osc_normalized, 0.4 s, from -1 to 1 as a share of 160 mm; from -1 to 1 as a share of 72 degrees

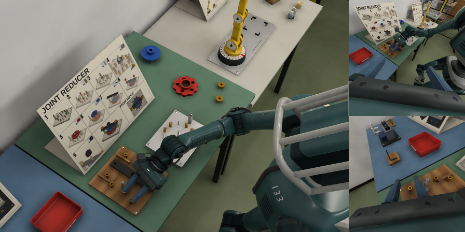R 524 14 80, 49 64 -60, 79 -61 0, 36. L 368 266 321, 13 -85 -51, -99 -13 -3, 110. Base. Camera 303 569 1363, 10 -57 -82, -97 -24 4

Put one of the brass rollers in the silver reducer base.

[0.009, 0.005, -0.192, 0.000, 0.000, 0.000, 0.55, 0.000, 0.000, 0.000, 0.000, 0.000, 0.000, -1.00, 0.000, 0.000, 0.000]
